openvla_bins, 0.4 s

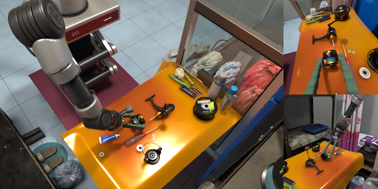R -21 117 983, 49 14 86, 60 67 -44, 51. Camera 909, 4 -58 -82

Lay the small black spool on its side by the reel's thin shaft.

128 131 132 128 127 127 176
